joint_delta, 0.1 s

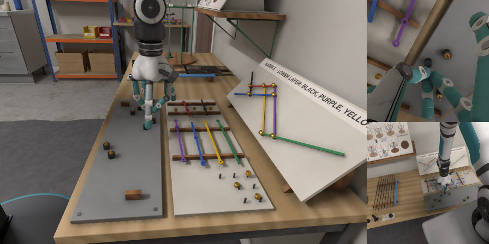R joints 6 49 112 0 19 -151, 521 -46 51, 0 0 -100, -82 58 0, 1, tips 0 -7 145, 89 -29 145, 6 7 145, -5 6 145, -89 -29 145. Torso joints 734. Camera 425 -589 320, 29 82 -49, 95 -31 4

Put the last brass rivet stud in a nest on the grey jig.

R500517491500492500499t500504498i500500500m498496497r502498499l500500500
